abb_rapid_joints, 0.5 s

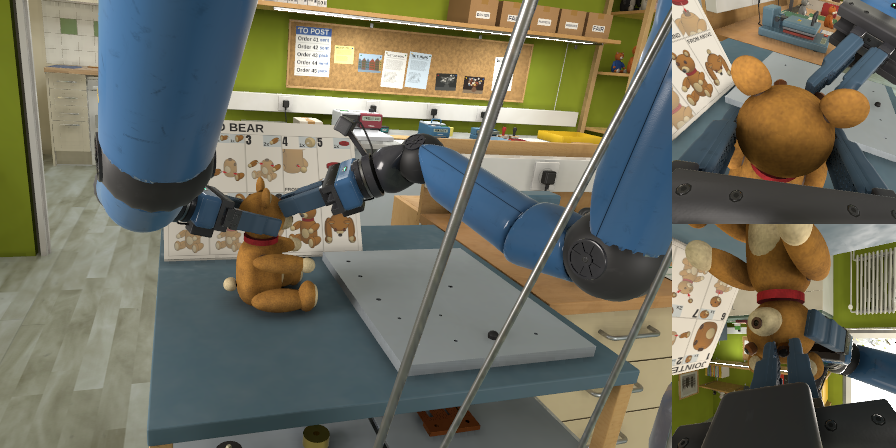R joints 0 1 102 50 -61 113, 573 -66 182, 59 67 -44, -79 59 -16, 12. L joints -4 33 45 74 -83 79, 607 -32 152, -1 -96 -30, -100 1 0, 81. Torso joints 744. Base. Camera -154 304 417, 80 -51 -31, -51 -85 8
T_ROB_R: MoveAbsJ [0.2,0.8,102.0,50.5,-61.4,112.7], vmax, fine, tool0;
T_ROB_R: g_MoveTo 12.1;
T_ROB_L: MoveAbsJ [-3.8,32.6,45.0,73.8,-83.2,79.0], vmax, fine, tool0;
T_ROB_L: g_MoveTo 81.3;
Set_torso [744.1];
Set_base [0.0,0.0,0.0];

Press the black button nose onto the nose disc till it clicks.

T_ROB_R: MoveAbsJ [1.0,0.2,103.2,50.7,-62.4,112.7], vmax, fine, tool0;
T_ROB_R: g_MoveTo 24.1;
T_ROB_L: MoveAbsJ [-3.8,32.7,44.9,73.9,-83.4,78.9], vmax, fine, tool0;
T_ROB_L: g_MoveTo 71.5;
Set_base [-0.1,-0.1,0.0];
